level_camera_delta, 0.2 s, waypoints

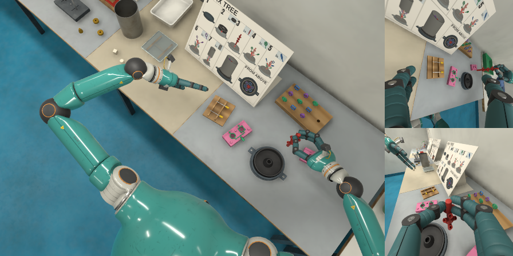R 360 1026 314, -42 41 81, 89 -1 46, 7, tips 0 -13 145, 12 11 146, -12 11 146. L -10 1037 516, 78 62 3, 56 -69 -46, 126, tips 0 73 146, 12 -71 147, -12 -72 147. Base. Camera 1236, -1 95 32, 100 1 0

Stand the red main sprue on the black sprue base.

R474502482500472500493t500505498i500495498m500495499 L500500500500500500500t500500500i500500500m500500500
